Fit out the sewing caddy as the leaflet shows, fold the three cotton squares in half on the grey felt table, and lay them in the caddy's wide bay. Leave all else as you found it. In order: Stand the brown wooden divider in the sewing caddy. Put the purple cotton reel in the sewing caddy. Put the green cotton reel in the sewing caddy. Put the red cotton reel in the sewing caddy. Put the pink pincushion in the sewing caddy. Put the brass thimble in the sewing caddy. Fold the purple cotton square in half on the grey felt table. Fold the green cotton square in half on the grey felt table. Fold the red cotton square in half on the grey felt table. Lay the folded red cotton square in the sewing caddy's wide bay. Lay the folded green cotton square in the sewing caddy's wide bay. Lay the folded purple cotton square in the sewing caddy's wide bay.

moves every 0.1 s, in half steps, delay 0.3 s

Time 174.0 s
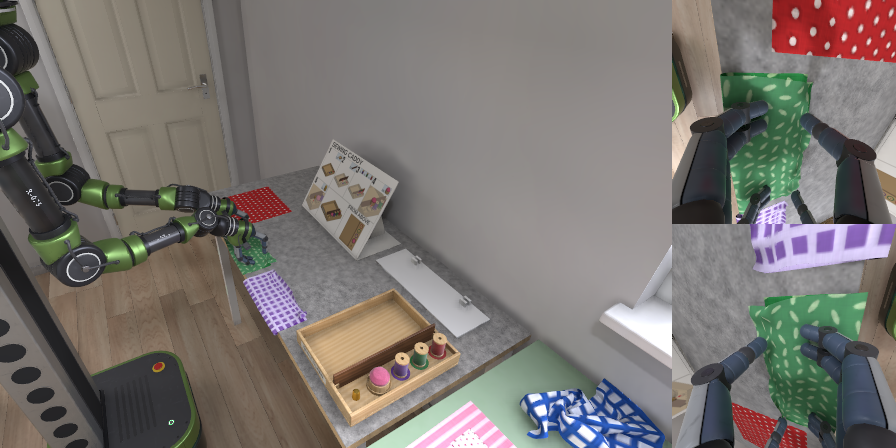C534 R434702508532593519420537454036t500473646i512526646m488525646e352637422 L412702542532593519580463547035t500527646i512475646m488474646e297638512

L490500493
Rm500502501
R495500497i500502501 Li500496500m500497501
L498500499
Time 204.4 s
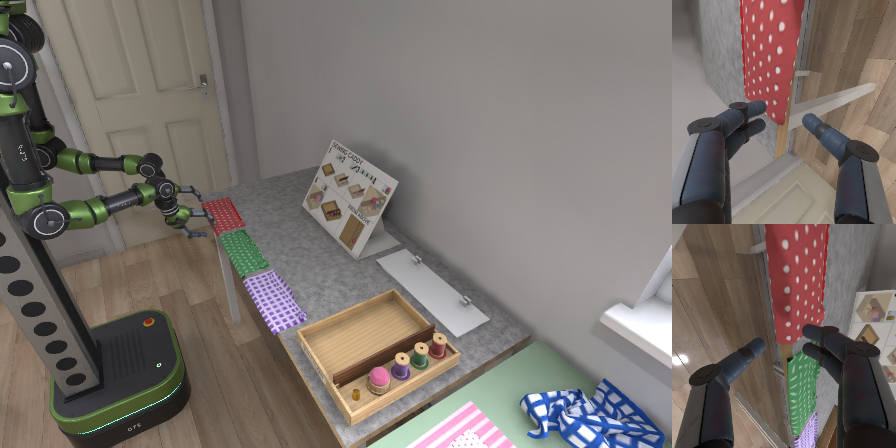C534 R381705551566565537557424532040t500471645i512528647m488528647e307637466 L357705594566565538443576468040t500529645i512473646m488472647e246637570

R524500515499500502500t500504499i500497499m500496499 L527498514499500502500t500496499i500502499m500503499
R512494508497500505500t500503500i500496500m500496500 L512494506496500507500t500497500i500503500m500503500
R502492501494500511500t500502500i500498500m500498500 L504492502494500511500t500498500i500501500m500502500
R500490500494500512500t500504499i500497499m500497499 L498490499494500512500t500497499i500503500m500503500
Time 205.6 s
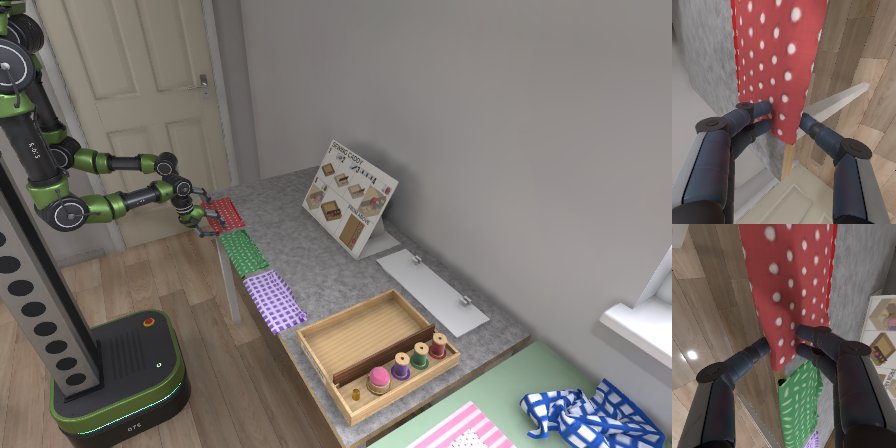C534 R389708555560572534563431536024t500479645i512520647m488519646e314638476 L364707599560573534437569464025t500522645i512480647m488480647e258638571

R496490498491502513500t500504500i500496500 L496490498493500514500t500495500i500505500m500504500
R496490498491502513500t500501500i500499500m500499500 L496490498491500513500
R498490499t500505499i500496499m500496499 L496492498t500497499i500502499m500503499
R498494499497500505500t500505498i500496498 Lt500499500i500502500m500501500
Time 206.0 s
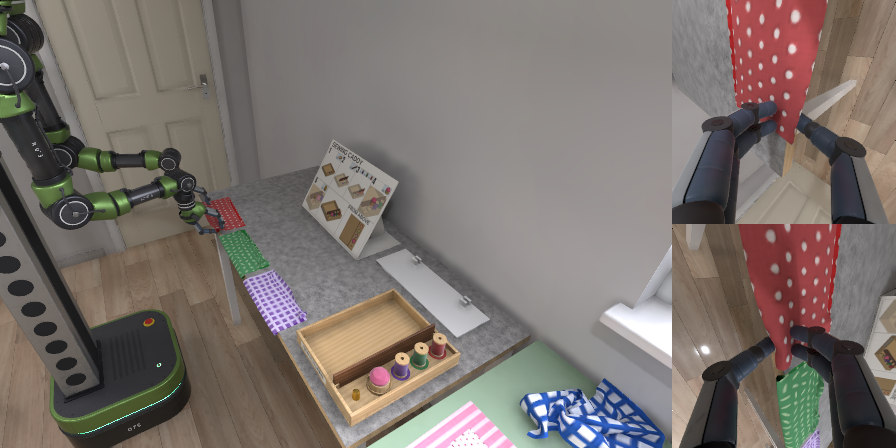C534 R388706555554578531568438539013t500484645i512514647m488514647e316638479 L364706598554578531432562462014t500517645i512484646m488486647e262638572

L498496499t500497499i500502499m500503499
Rt500503499i500497499m500497499 Lt500496498i500503499m500504498
Li500503499m500504499
R498496499 L498496499t500497499
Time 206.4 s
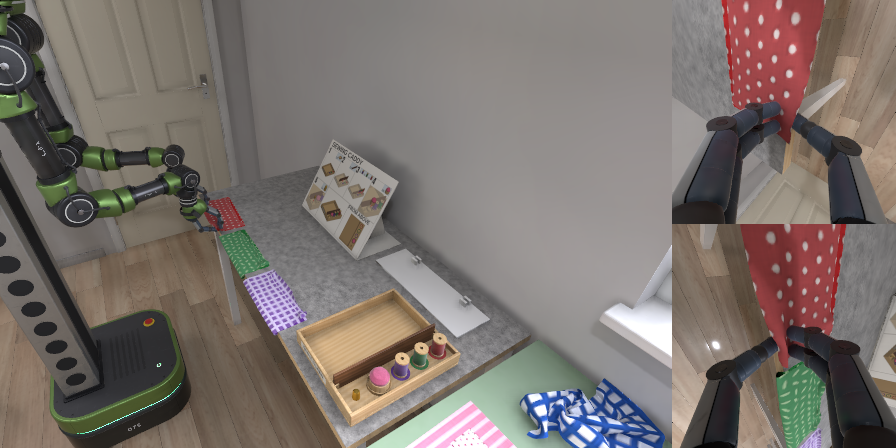C534 R388705555549582528572443541005t500489644i512510646m488510646e318637481 L363705598549582528428557460007t500512645i512488646m488489646e264638573

R497482501504500493500 L499484497505498494500
R496468500507500486500t500501500m500499500 L500468496509498487500
R493456501512500481500i500499500 L498456495512500481500i500501500
R493454501513500480500 L499454493511500479500t500499500m500501500
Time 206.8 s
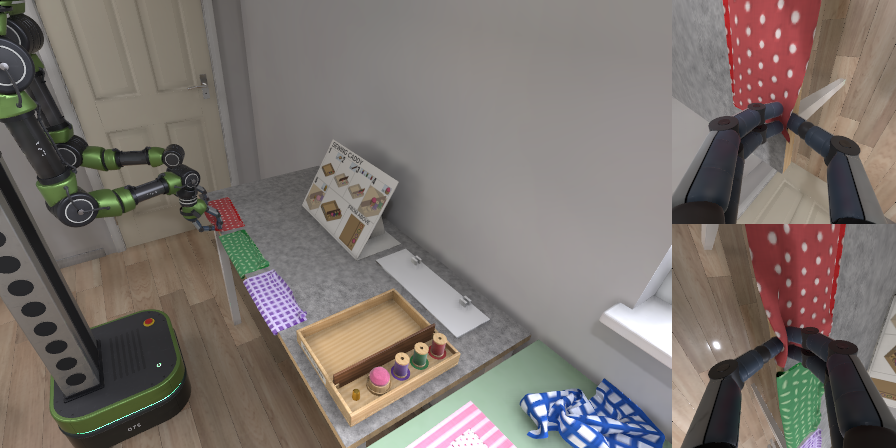C534 R388705555549583528572444541000t500491643i512508645m488508645e318637481 L363705598549583528428556460000t500509643i512491645m488493645e264638573

R495466502m500499500 L498466495
R497480501t500501500i500499500 L499480497505500491500i500501500
R500492500502500496500 Lt500499500
Rm500499500 Lm500501499
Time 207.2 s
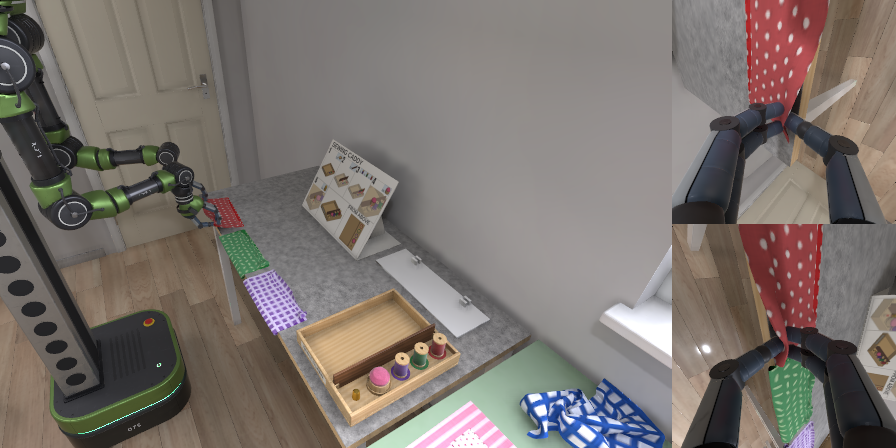C534 R388699555556577531567436538000t500492643i512507645m488507645e315638477 L363699598555577532433564462000t500508643i512492645m488493645e259638572

Rt500501500i500499500 Li500501500
hold
Rm500499500
Rt500501500i500499500
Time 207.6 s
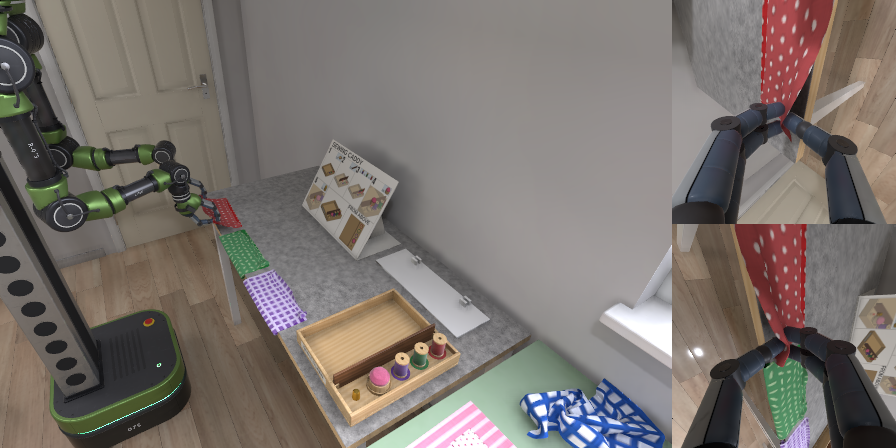C534 R388697556558574533564433537000t500492644i512507645m488507645e314638476 L364697598558574534436567463000t500507643i512492645m488494645e258638571

Rm500498499 L498500499
Rt500502499 L498500499
Ri500498500
hold
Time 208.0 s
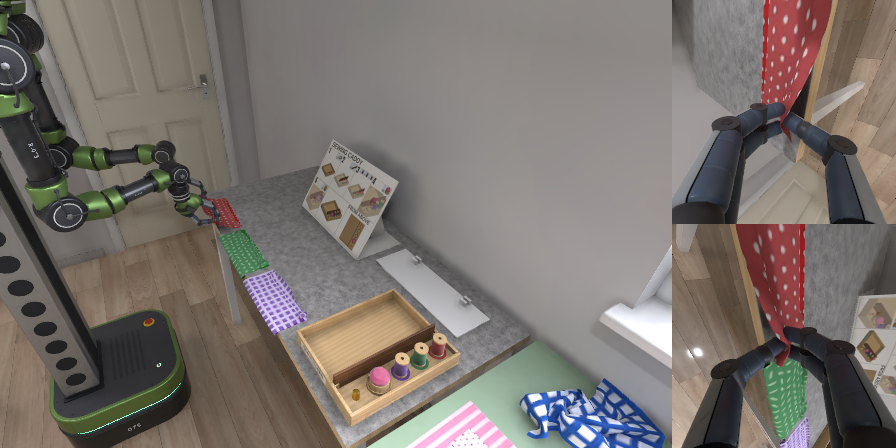C534 R388697555558574533564433537000t500493644i512506645m488506645e313638475 L364697597558574534436567463000t500507644i512493645m488494645e257638571

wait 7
R498496499 L498496499
R500478500502500496500 L500478500502500496500
R502456501503500495500 L502454501503500495500
R505424503506500489500 L505422503506500489500
R507402504506500488500 L506400505506500488500
R508388511509504487500 L513386514509504487500
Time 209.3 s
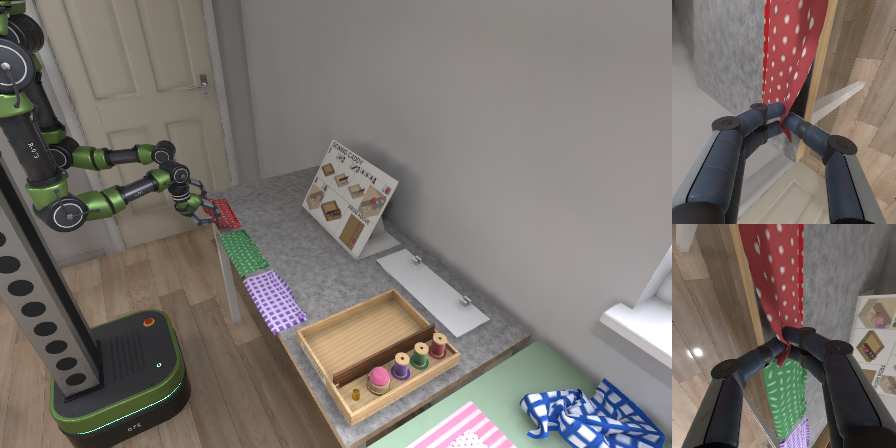C534 R388696556559574533564433537000t500493644i512505646m488506645e313638475 L364696597558574534436567464000t500507644i512493645m488494645e257638571

R509386518508508488500 L521384524508508488500
R508406536505518494500 L535404550506518492500
R505430555503526499500 L548428572503526499500
R503456572500536504500 L559452594500534504500
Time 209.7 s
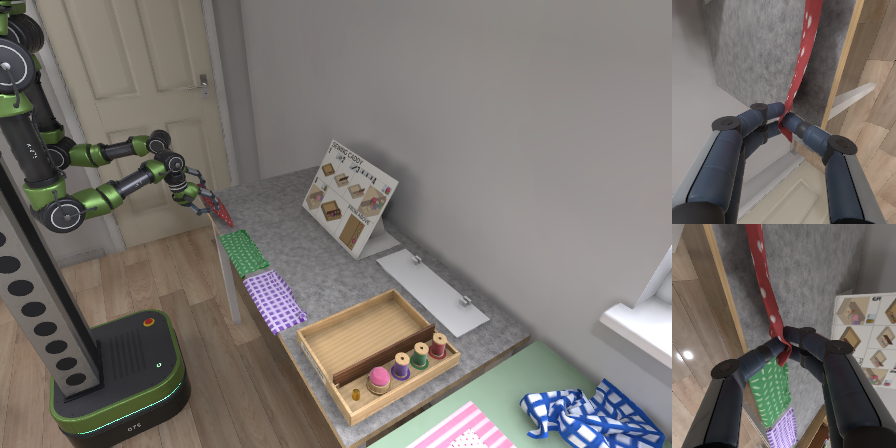C534 R389682556563569536560428534000t500493644i512505646m488506645e312638474 L365682598563569535440572466000t500507644i512493645m488494645e255638571

R501470580498540508500 L566468604500540509500
R500478586497544510500 L570476608499542511500
R500480588497544510500 L571478607499544511500
R498480591499544511500 L572480605499544511500
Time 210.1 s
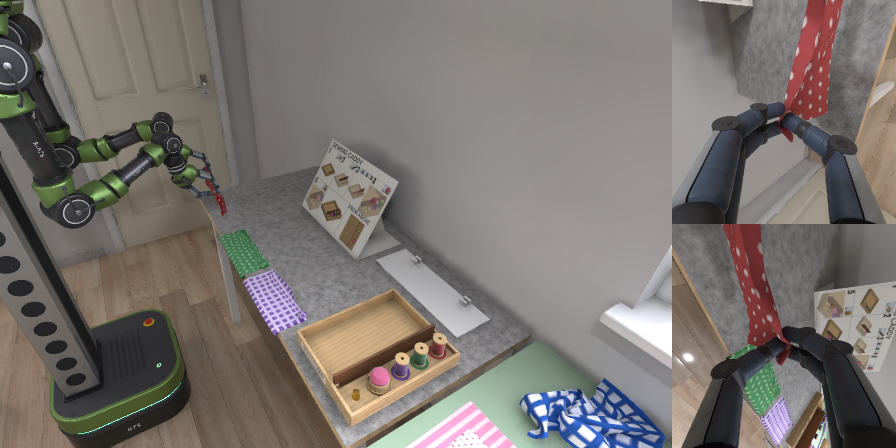C534 R390670563568567529562426525000t500493644i512505646m488506645e317638481 L372669608568567529438574475000t500507644i512493645m488494645e264638573

R497480593499544511500 L573480603499544511500
R498480596499544511500 L573482599498544512500
R500480592499542511500 L571482593498542512500m500501500
R499482580499536511500 L561484579499536511500
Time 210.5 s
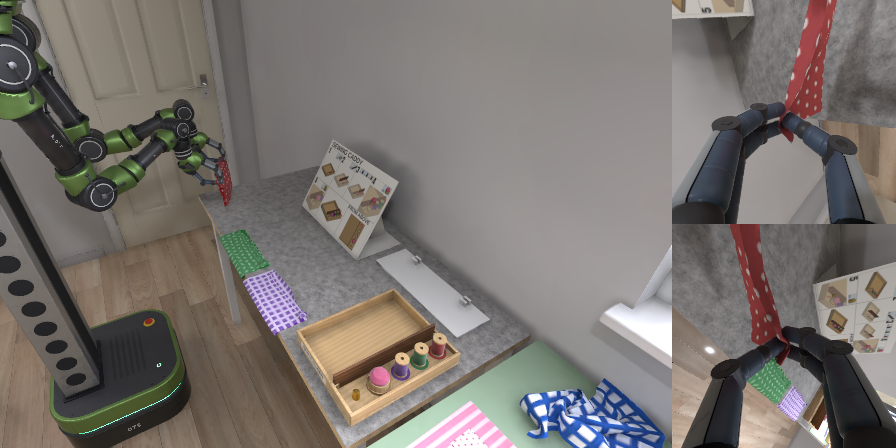C534 R391667577569571511570430510000t500493644i512505646m488506645e325634498 L384666625569571511429570491000t500507644i512493645m488494645e282634583

R499484563500528509500 L546486560499528506500t500499500
R499490538 L526488536500518504500
R498492517501508503500 Li500501500m500502500
hold
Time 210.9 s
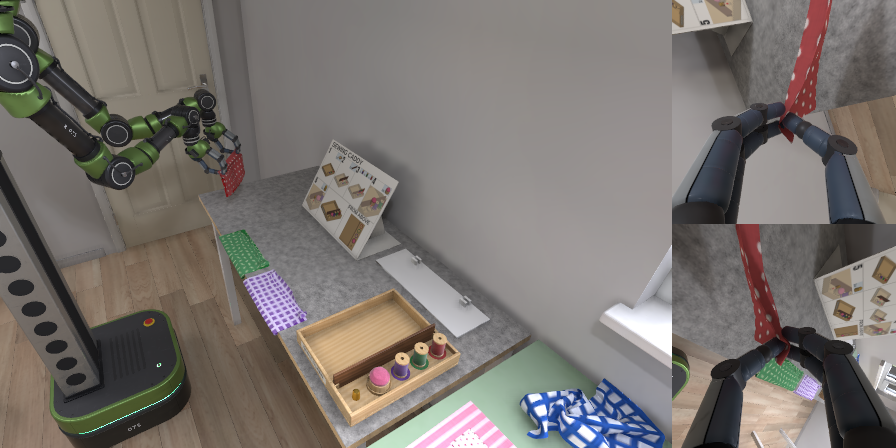C534 R391664592566575494575434493000t500493644i512505646m488506645e332627516 L396664640565575494425566507000t500507644i512493645m488494645e300625597

hold
Lt500498499
hold
hold
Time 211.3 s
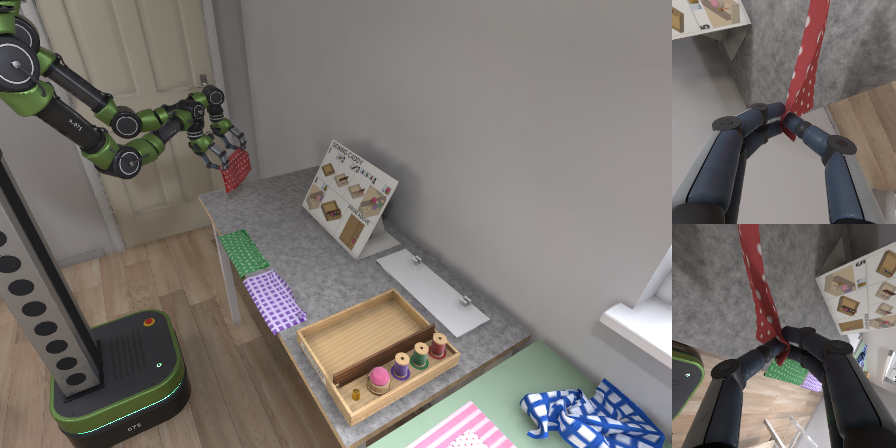C534 R391663597563577489576436488000t500493644i512505646m488506645e334623522 L399663644563577489424564513000t500507644i512493645m488494646e305620601

hold
R500500496 L501498498
hold
R502498496
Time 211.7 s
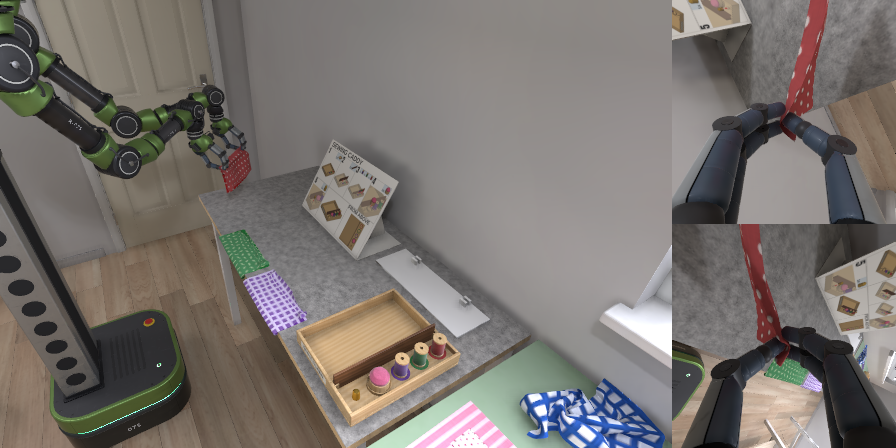C534 R391663597563577489576436488000t500493644i512505646m488506645e334623522 L399663644563577489424564513000t500507644i512493645m488494646e305620601

hold
hold
hold
hold
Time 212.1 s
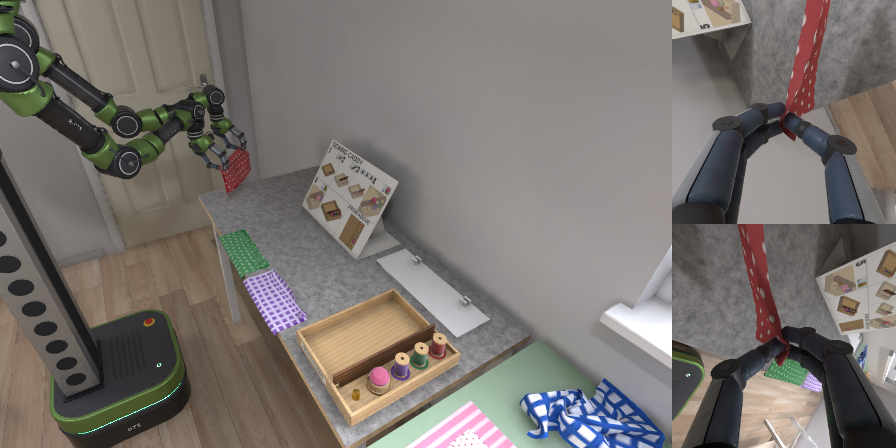C534 R391663597563577489576436488000t500493644i512505646m488506645e334623522 L399663645563577489424564513000t500507644i512493645m488494646e305620601

hold
B504497495
B510491487
L503500495 B516485477
B522479469
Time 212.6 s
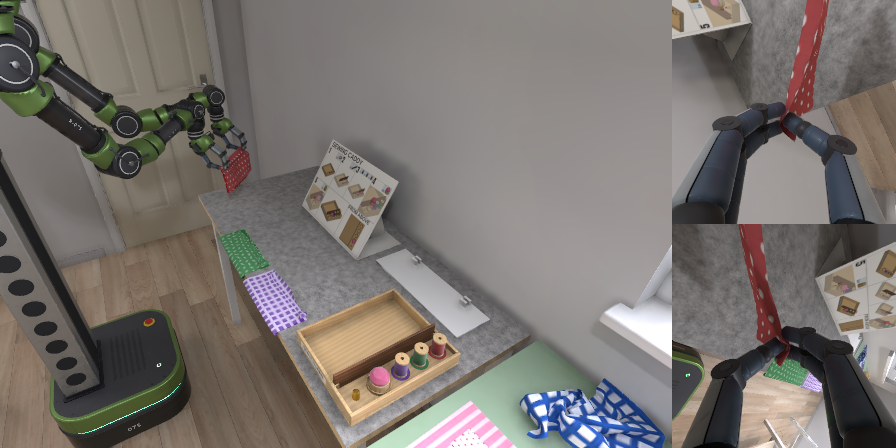C534 R391663597563577489576436488000t500493644i512505646m488506645e334623522 L399663645563577489424564513000t500507644i512493645m488494646e305620601

B528473460
B533467453
B537462446
B541458440
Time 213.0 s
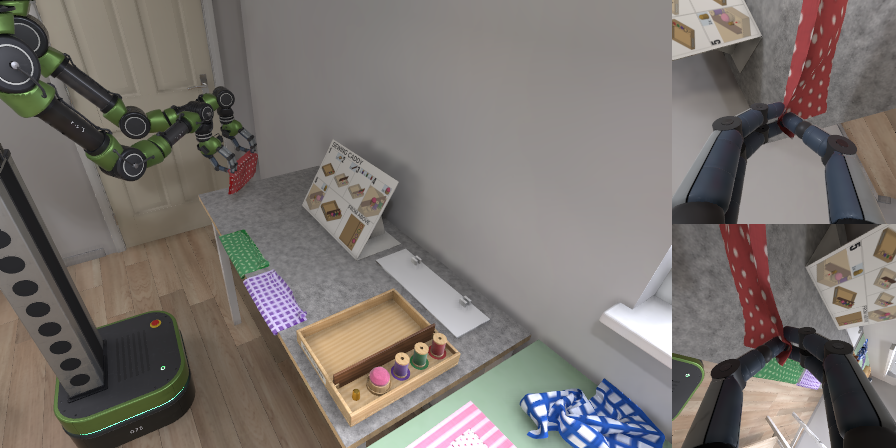C534 R404663588563576485575436483000t500493644i512505646m488506645e343623516 L415663635563576485426564518000t500507644i512493645m488494646e319620597

B544455435
B547452431
Lm500502499 B549450428
B550448426
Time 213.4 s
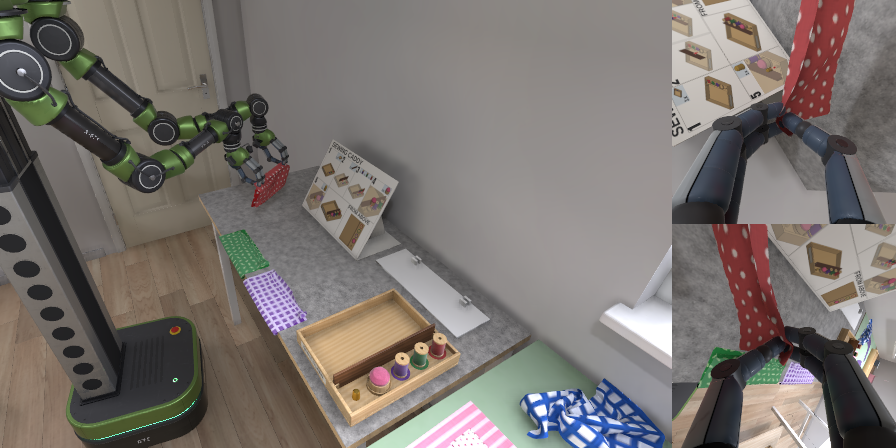C534 R435663559560577476571436472000t500493644i512505646m488506645e363623498 L453663604559577476429564529000t500507644i512493645m488494646e352620582

B550448426
B549448426
B548450428
B546452431
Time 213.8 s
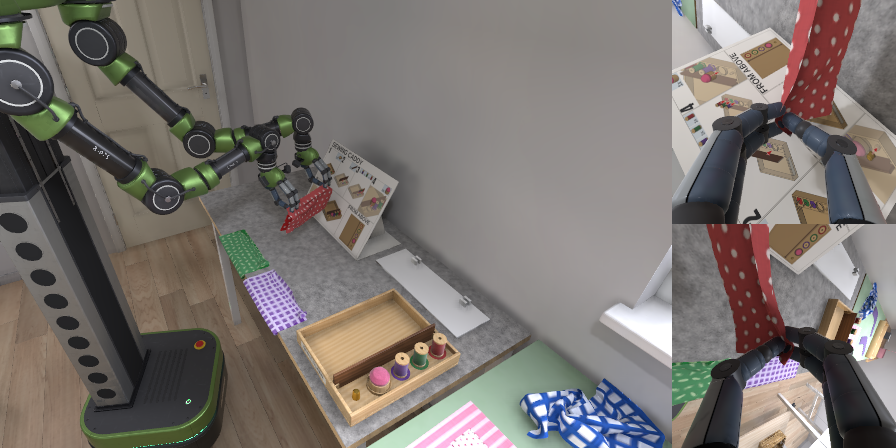C534 R469663514553577464564436457000t500493644i512505646m488506645e386623470 L496663554553577464437564543000t500507644i512493645m488494646e392620554

B544455435
R496498500 B541458440
B537463446
B532468453
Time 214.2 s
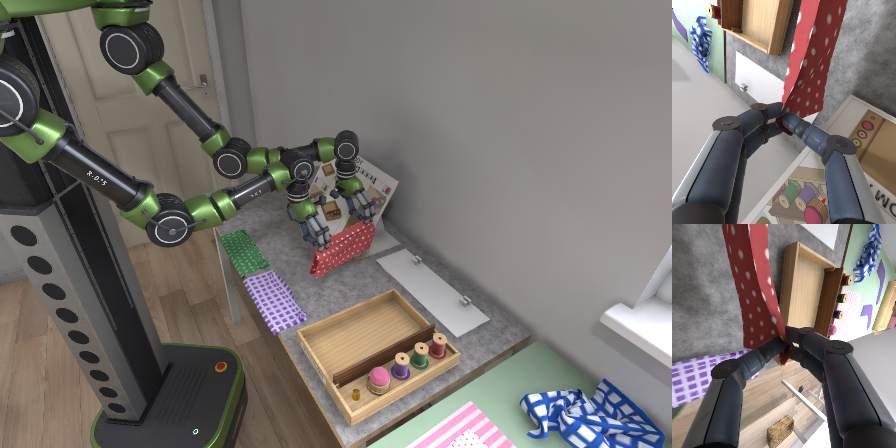C534 R492663462544577454553436445000t500493644i512505646m488506645e402623437 L527663496544577454447564556000t500507644i512493645m488494646e426620518

B527473460
B522479469
B516485478
B510491487
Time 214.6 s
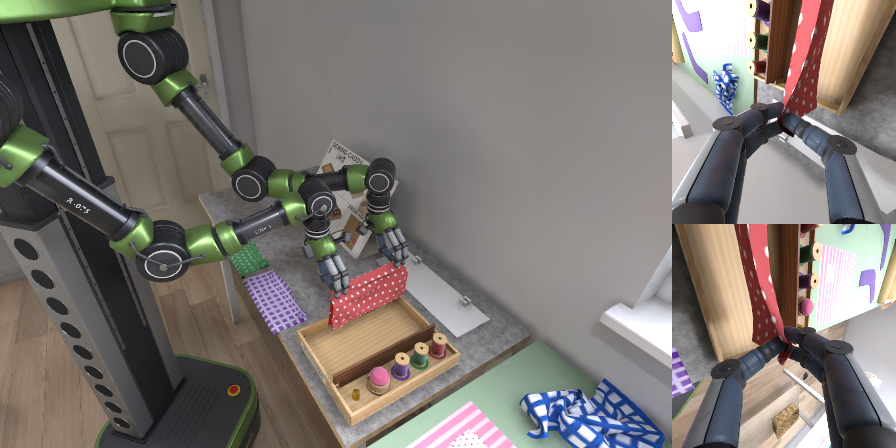C534 R503663420536577447544436437000t500493644i512505646m488506645e409623410 L543663447536577447457564564000t500507644i512493645m488494646e446620486

hold
hold
hold
hold
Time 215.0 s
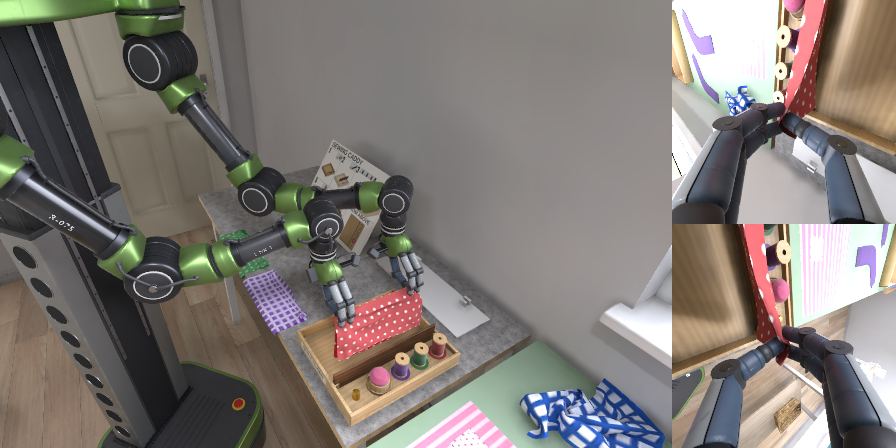C534 R505663401532577445539436434000t500493644i512505646m488506645e411623397 L547663425532577445462564567000t500507644i512493645m488494646e453620470

hold
hold
hold
hold
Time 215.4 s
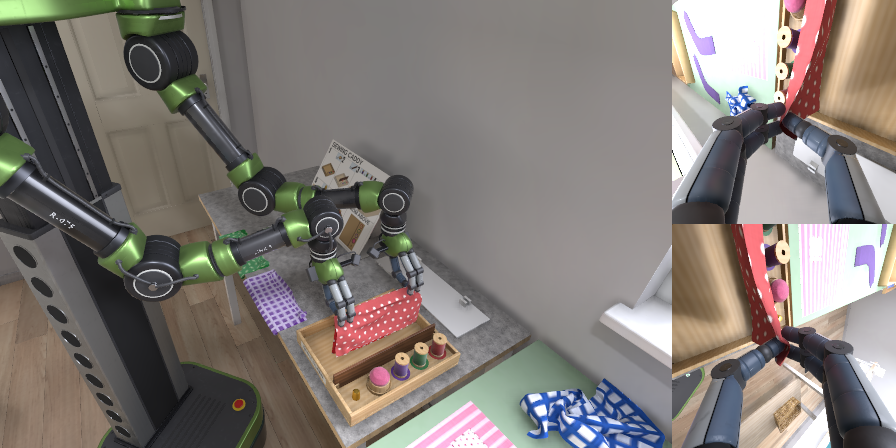C534 R505663402532577444539436434000t500493644i512505646m488506645e411623397 L547663426532577444462564566000t500507644i512493645m488494646e453620470

hold
hold
hold
hold
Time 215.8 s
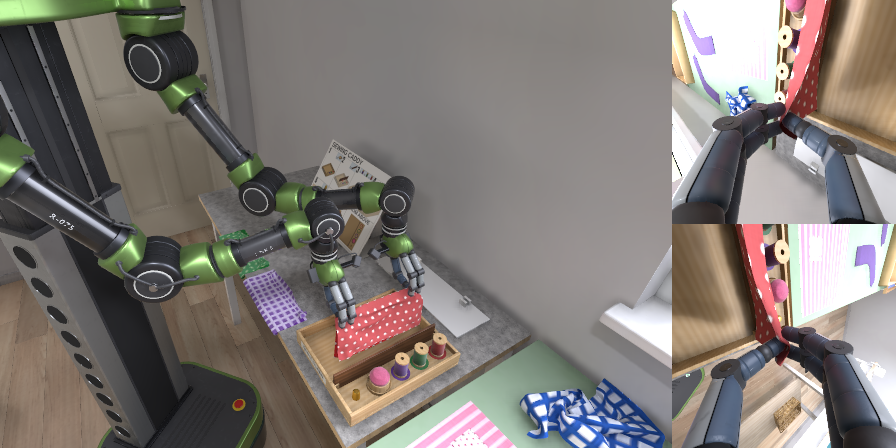C534 R505663401532577445539436434000t500493644i512505646m488506645e412623397 L547663425532577445462564566000t500507644i512493645m488494646e453620470

hold
hold
hold
hold
